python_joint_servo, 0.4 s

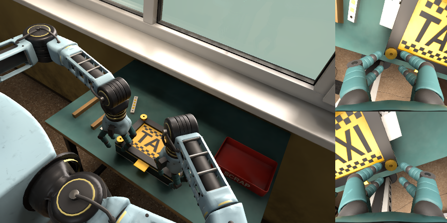R joints 98 85 -98 138 -90 90 -17, 330 -284 82, 0 0 -100, -35 -94 0, 36, tips 19 -26 131, 19 26 131, -19 26 131, -19 -25 131. L joints 94 4 -93 104 -87 87 29, 327 -76 81, 0 0 -100, 34 -94 0, 36, tips 19 26 131, 19 -26 131, -19 -25 131, -19 25 131. Torso joints 575. Base. Camera -11 -420 731, 62 32 -72, 55 -83 10
right.servo_j([1.717, 1.487, -1.719, 2.409, -1.569, 1.563, -0.295])
right.gripper.move(0.036)
right.move_thumb(0.019, -0.026, 0.131)
right.move_index(0.019, 0.026, 0.131)
right.move_middle(-0.019, 0.026, 0.131)
right.move_ring(-0.019, -0.025, 0.131)
left.servo_j([1.635, 0.078, -1.622, 1.809, -1.519, 1.513, 0.506])
left.gripper.move(0.036)
left.move_thumb(0.019, 0.026, 0.131)
left.move_index(0.019, -0.026, 0.131)
left.move_middle(-0.019, -0.025, 0.131)
left.move_ring(-0.019, 0.025, 0.131)
torso.move(0.575)
base.move(0.000, 0.000, 0.000)

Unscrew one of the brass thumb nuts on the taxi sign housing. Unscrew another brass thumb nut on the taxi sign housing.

right.servo_j([1.821, 1.402, -1.824, 2.357, -1.544, 1.537, 0.815])
right.move_middle(-0.019, 0.025, 0.131)
left.servo_j([1.622, 0.147, -1.609, 1.864, -1.532, 1.530, -0.577])
left.move_middle(-0.019, -0.026, 0.131)
left.move_ring(-0.019, 0.025, 0.132)
torso.move(0.574)
